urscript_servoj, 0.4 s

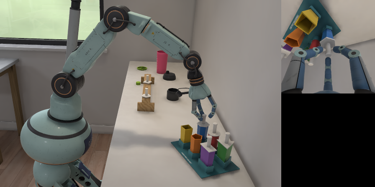R joints 8 24 90 -1 40 -47, 583 -95 148, 29 -8 -95, 74 65 17, 32, tips 0 -24 146, 21 12 147, -21 12 146. Torso joints 252. Base. Camera 317 -1156 673, -1 93 -38, 100 3 3
servoj([0.1449, 0.4128, 1.5678, -0.0254, 0.6995, -0.8211])
rq_move(198)
set_thumb([0.000, -0.024, 0.146])
set_index([0.021, 0.012, 0.147])
set_middle([-0.021, 0.012, 0.146])
set_torso([0.252])
set_base([0.000, 0.000, 0.0000])

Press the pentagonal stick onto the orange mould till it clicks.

servoj([0.0795, 0.2882, 1.6719, -0.0465, 0.7098, -0.8020])
rq_move(192)
set_thumb([0.000, -0.026, 0.146])
set_index([0.022, 0.013, 0.146])
set_middle([-0.022, 0.013, 0.146])
